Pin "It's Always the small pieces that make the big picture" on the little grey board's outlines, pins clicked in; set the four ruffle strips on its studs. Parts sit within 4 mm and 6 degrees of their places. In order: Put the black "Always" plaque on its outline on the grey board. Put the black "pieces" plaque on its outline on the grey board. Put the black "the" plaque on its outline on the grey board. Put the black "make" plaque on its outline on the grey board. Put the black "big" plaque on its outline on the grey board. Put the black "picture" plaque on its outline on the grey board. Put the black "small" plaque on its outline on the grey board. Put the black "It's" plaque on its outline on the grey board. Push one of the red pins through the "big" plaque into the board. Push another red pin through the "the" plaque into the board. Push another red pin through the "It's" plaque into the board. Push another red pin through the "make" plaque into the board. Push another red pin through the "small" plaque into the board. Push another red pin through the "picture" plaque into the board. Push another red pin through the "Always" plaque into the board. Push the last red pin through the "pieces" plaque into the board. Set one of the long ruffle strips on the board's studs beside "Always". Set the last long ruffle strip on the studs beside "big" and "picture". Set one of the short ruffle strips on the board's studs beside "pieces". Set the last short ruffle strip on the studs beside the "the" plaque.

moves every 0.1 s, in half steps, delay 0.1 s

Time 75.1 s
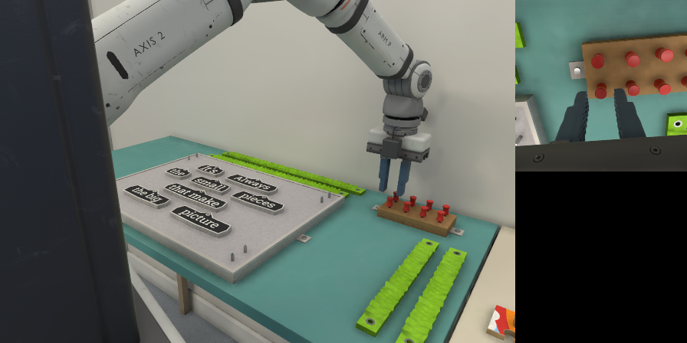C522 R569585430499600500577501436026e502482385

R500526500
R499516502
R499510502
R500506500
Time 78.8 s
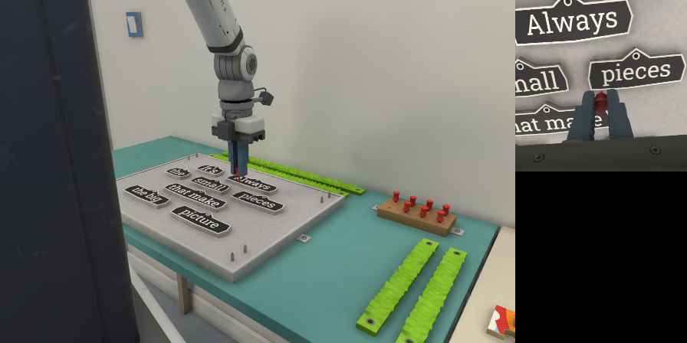C522 R486578440500600500577500436012e456450385

R393500515
R393500515
R393502515
R394504513
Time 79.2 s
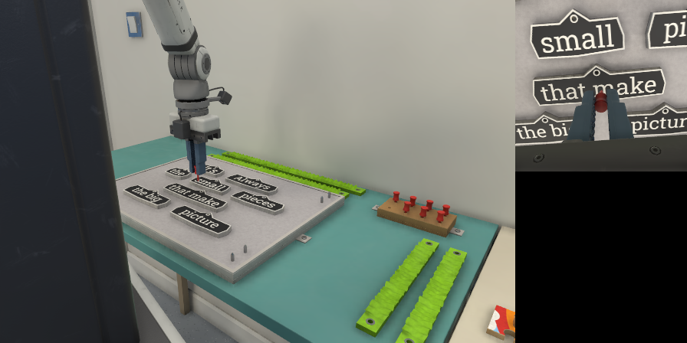C522 R463578443500600500577499436012e445448386

R406512511
R423518509
R449524508
R475524504
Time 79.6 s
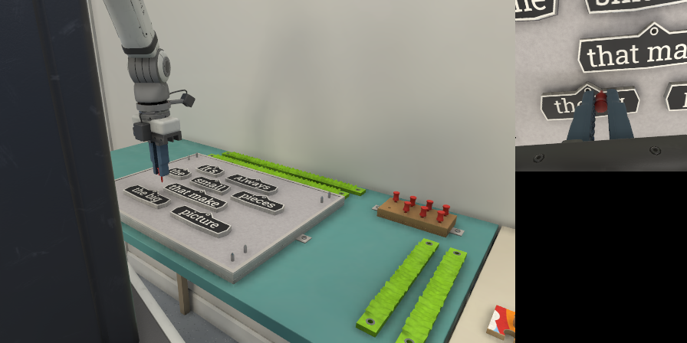C522 R443580446501600500577499436012e436448389

R491514500
R497504501
hold
hold
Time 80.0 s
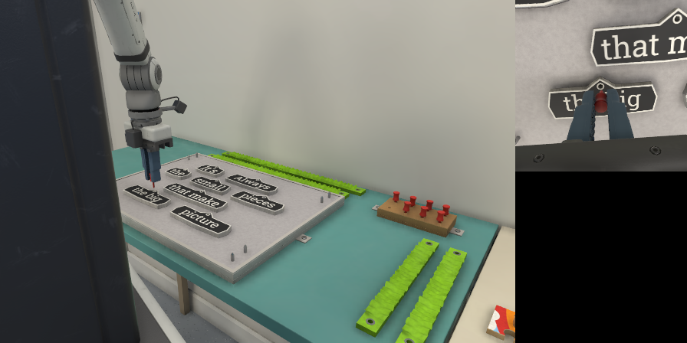C522 R439583446500600500577500436012e435450391

R501506503
R501512503
R501516503
R500518500
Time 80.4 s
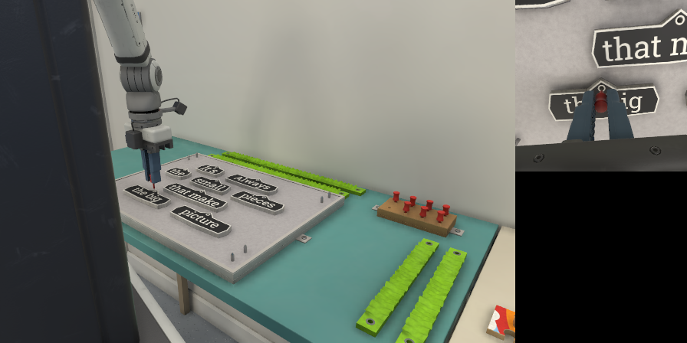C522 R439585446500600500577500436012e435450392

R500518500
R500518500
R500522500
R500524500
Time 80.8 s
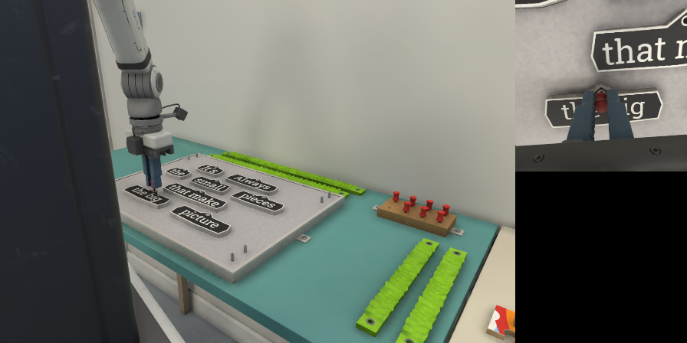C522 R440588446500600500577500436012e435452395

R500522500
R499526502
R499526502
hold
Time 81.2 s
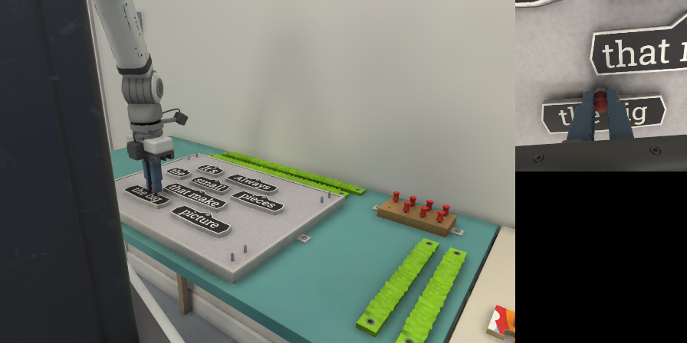C522 R440590446500600500577500436012e435453397

R499514502
R499508502
R499502502
R499496502
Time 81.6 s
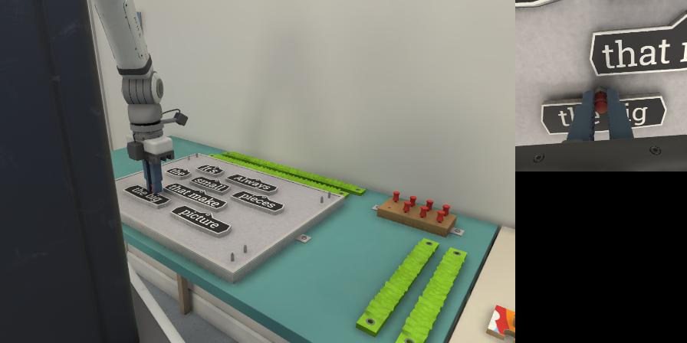C522 R440591446500600500577500436012e435453396

hold
hold
R499496502500500500514
hold
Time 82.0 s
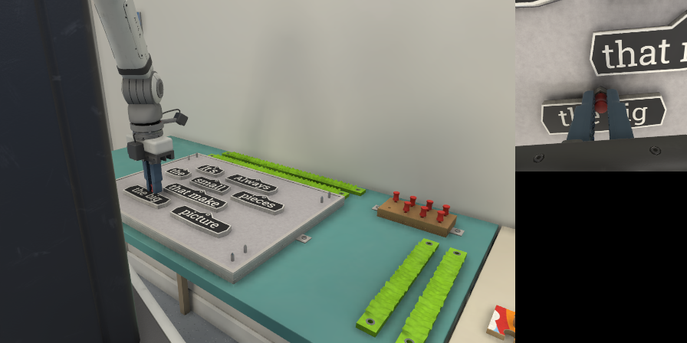C522 R440590446500600500577499436012e435453396

hold
hold
R500496500
R501480498
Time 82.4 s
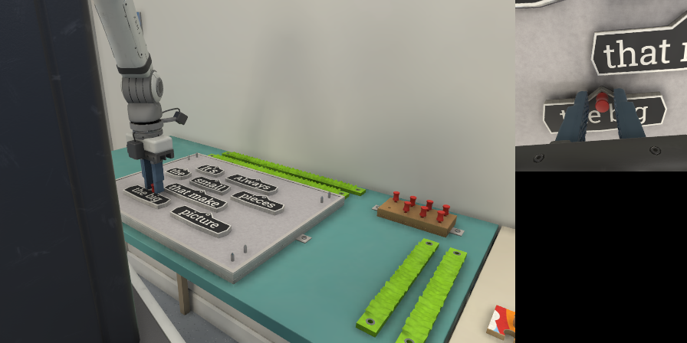C522 R439590447500600500577499436026e435453396

R505464499
R532462493
R563472490
R590486484
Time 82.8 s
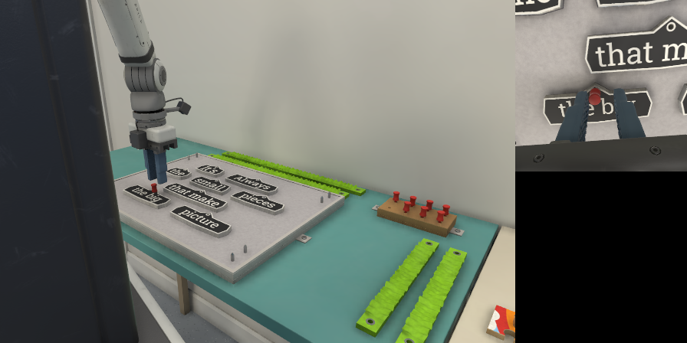C522 R444583446500600500577500436026e436450392

R604494483
R611500483
R612500481
R610500480
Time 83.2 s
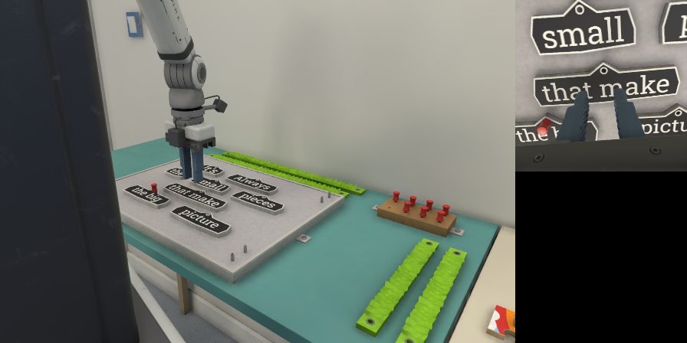C522 R466582442500600500577500436026e446450389

R609500482
R611502483
R611500483
R610500480
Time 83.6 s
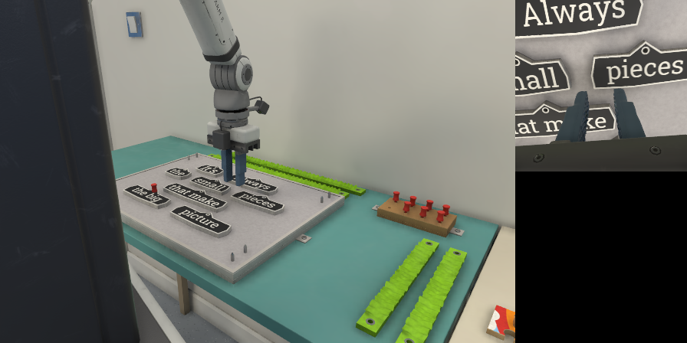C522 R489582439499600500577500436026e458452387

R610500480
R611500483
R611500483
R609500482
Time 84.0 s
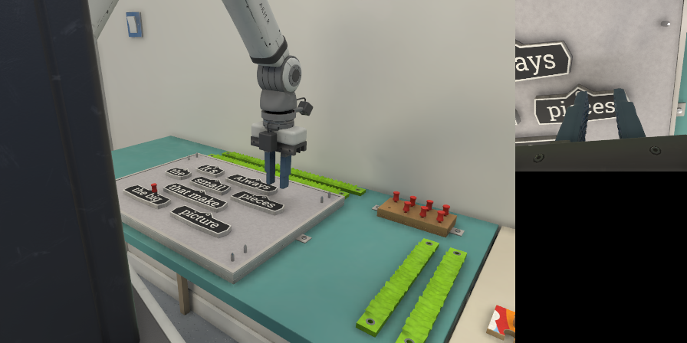C522 R512582435499600500577500436026e470456386

R609500482
R609500482
R609500482
R609498482
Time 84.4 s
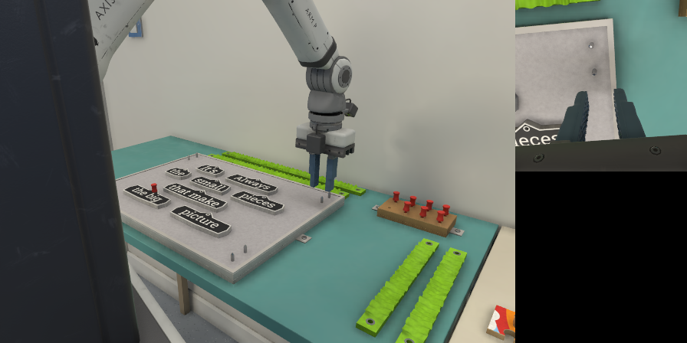C522 R535582431499600500577500436026e482462384

R609498482
R609500482
R607500482
R598502485
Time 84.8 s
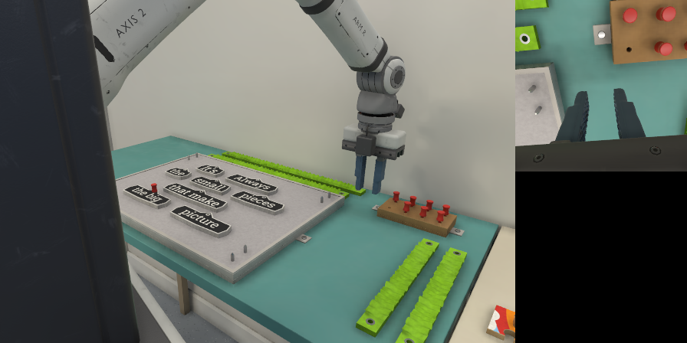C522 R559582428499600500577501436026e494471383

R584504486
R559508490
R535510495
R514508499
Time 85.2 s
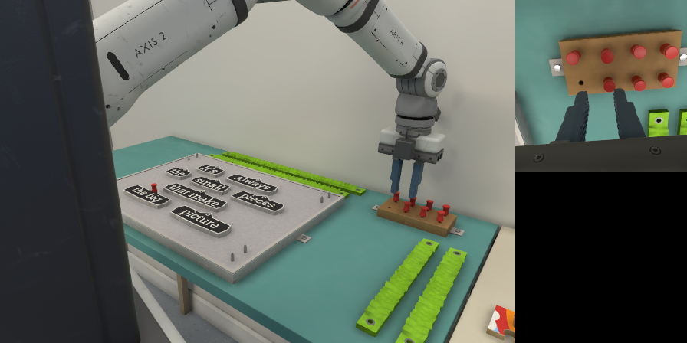C522 R574584425499600500577500436026e503482382

hold
hold
hold
R501514498
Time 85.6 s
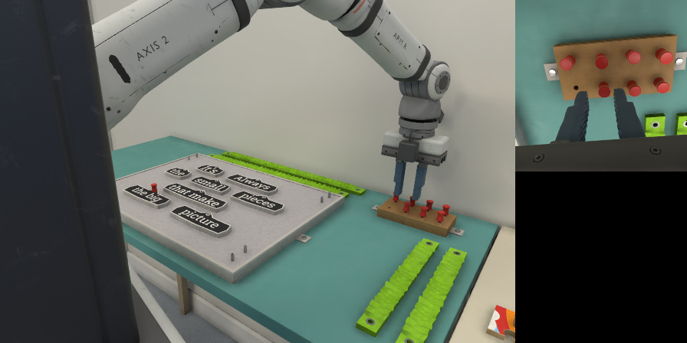C522 R575584425500600500577500436026e505483382

R504526498
R504530498
R503524499
R501518498
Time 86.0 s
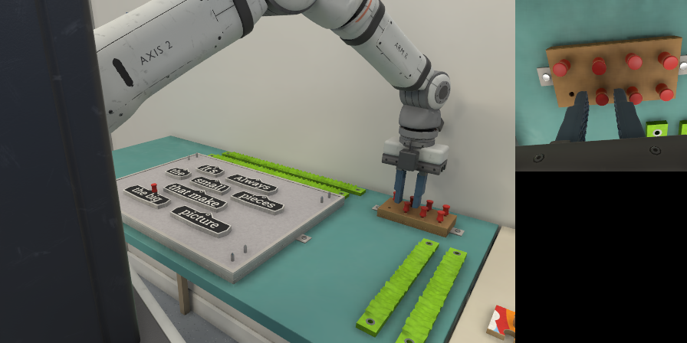C522 R576589425500600500577500436026e506486382

R500512500
R500506500
hold
R500500500500500500474
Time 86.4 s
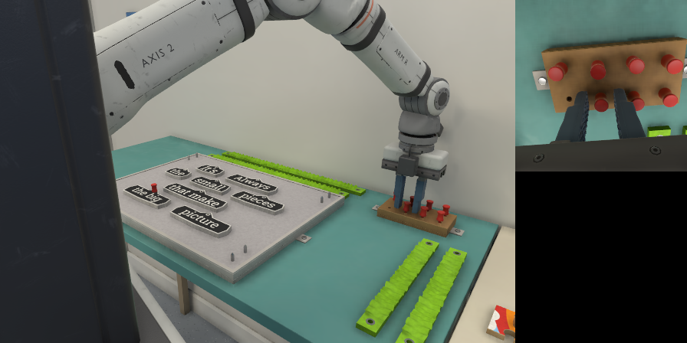C522 R576591425500600500577500436026e507487383

hold
hold
hold
hold
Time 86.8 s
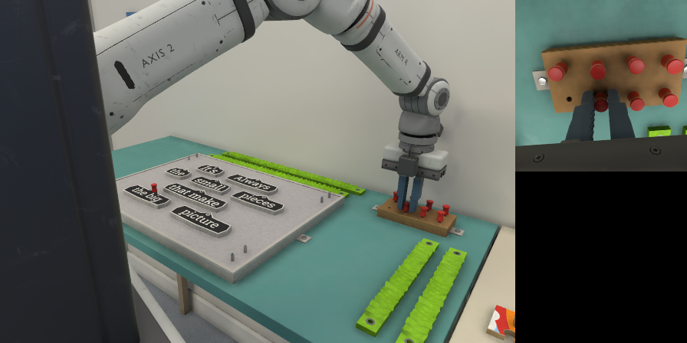C522 R576592425500600500577500436013e507487383

hold
R500496500
R500478500
R495458501
R475444511
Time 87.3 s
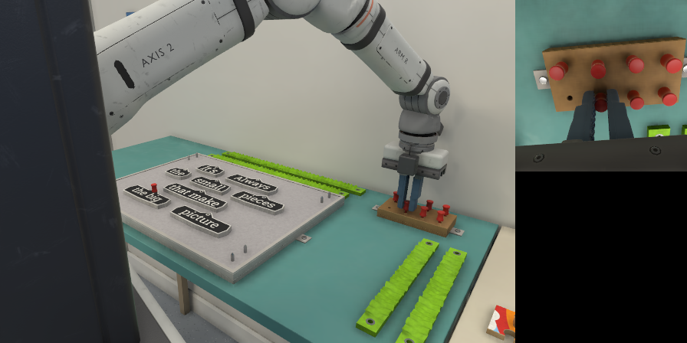C522 R576590425500600500577500436012e506486383

R450444522
R425458535
R406476543
R397490547
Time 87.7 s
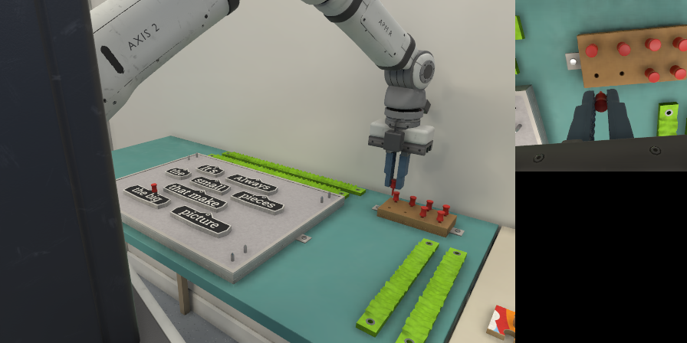C522 R567579429500600500577500436012e499476383

R394496548
R397498547
R397500547
R397500547
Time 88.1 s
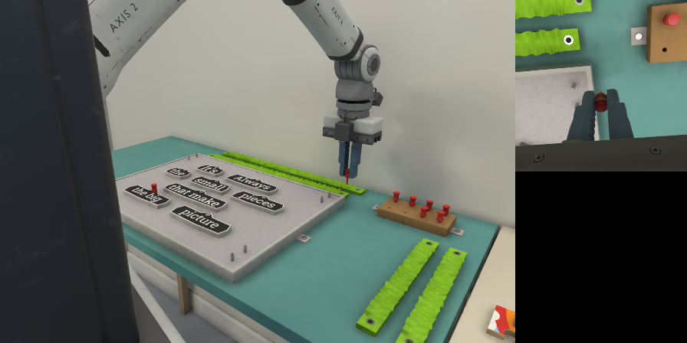C522 R545578439500600500577500436012e487468387

R396500549
R396498549
R395500546
R397500547
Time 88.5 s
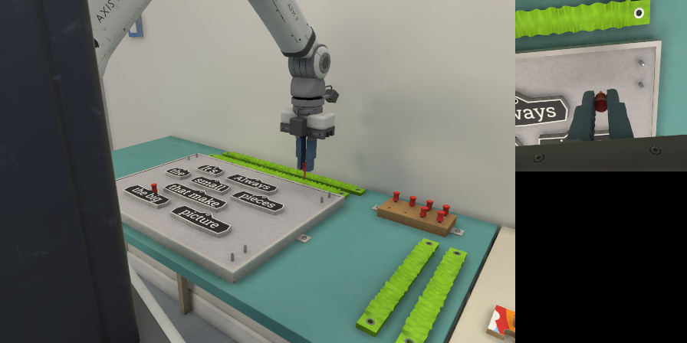C522 R523578449500600500577500436012e476463392

R397500547
R396500549
R396498549
R397500547
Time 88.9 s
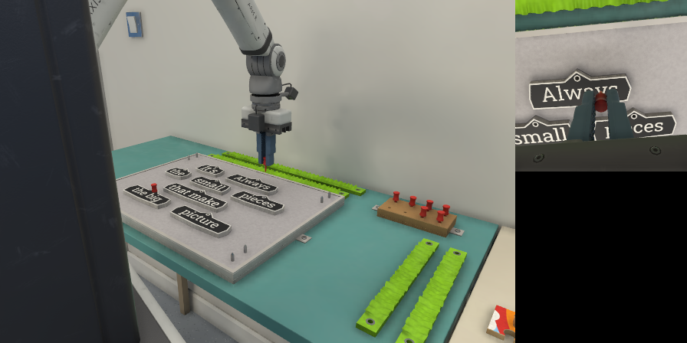C522 R501578459500600499577499436012e465461396

R397500547
R395500546
R395500546
R397502547
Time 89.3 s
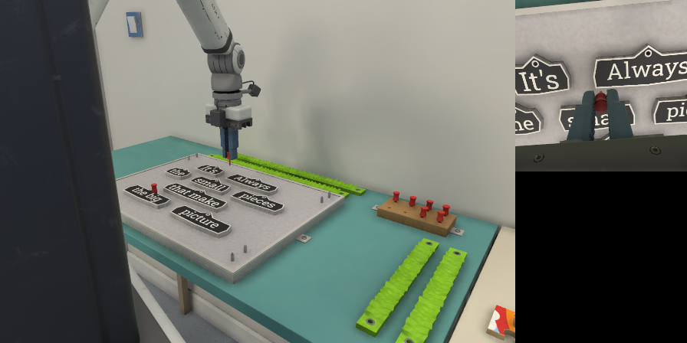C522 R479578469500600499577499436012e454460401

R399504548
R406510543
R423518534
R450524522
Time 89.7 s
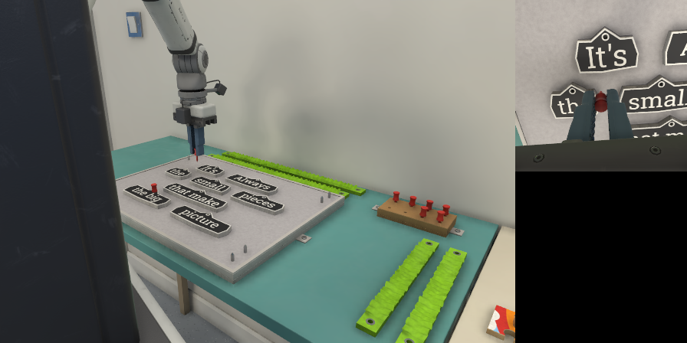C522 R458579478501600499577499436012e444463407

R475524511
R491514504
hold
R500500500
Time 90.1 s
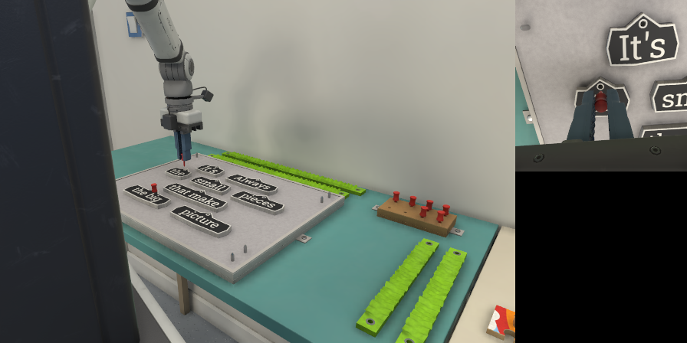C522 R451584481500600499577499436012e441466410

hold
hold
R502506501
R503512502
R503516502
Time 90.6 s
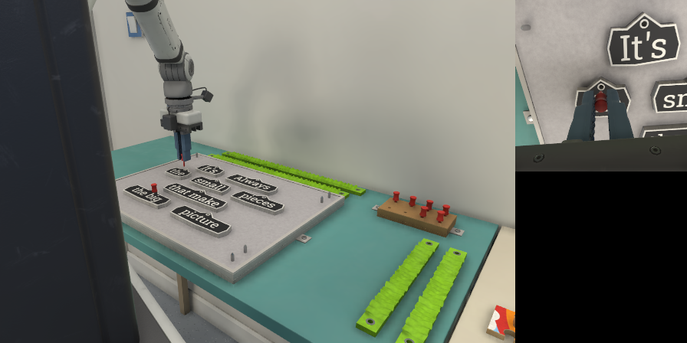C522 R451584481500600500577500436012e441466410

R501518498
R501518498
R500518500
R500522500
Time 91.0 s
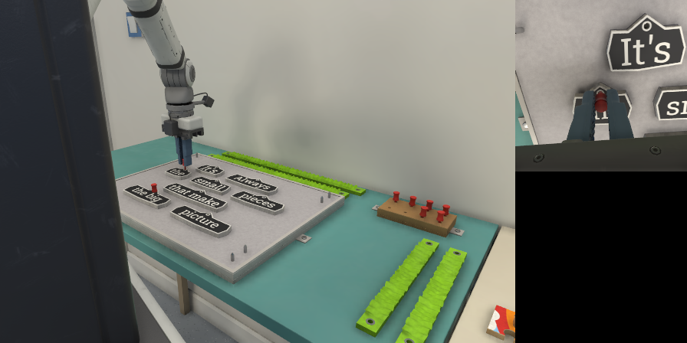C522 R451587482500600500577500436012e441468412

R500526500
R500522500
R500528500
R500528500
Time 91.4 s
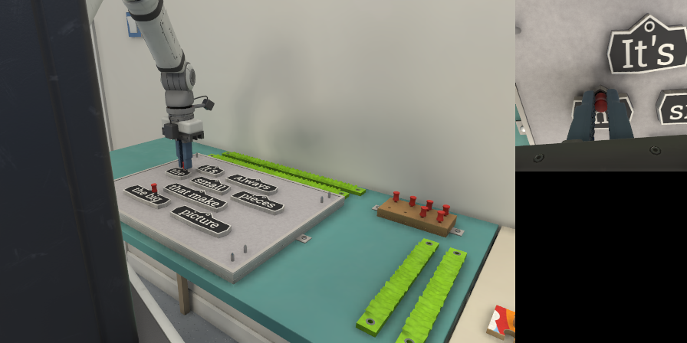C522 R451589482500600500577500436012e441469413

R500526500
R500516500
R500510500
R500504500
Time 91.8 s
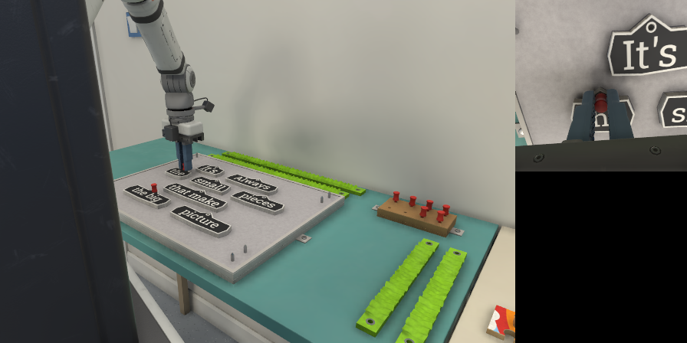C522 R451590482500600500577500436012e441470413

R500500500
R500498500
hold
hold
R500498500500500500514
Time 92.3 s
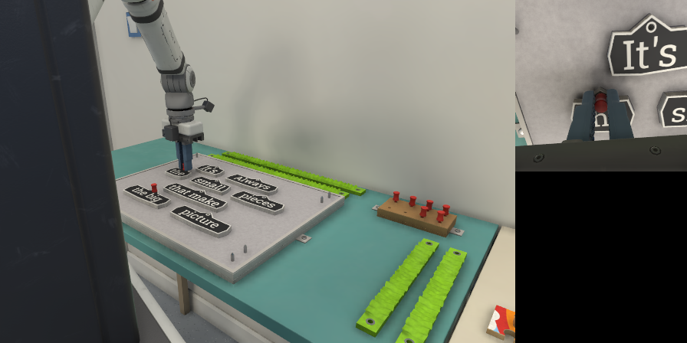C522 R451590482500600500577500436012e441469413

hold
hold
hold
R501490498
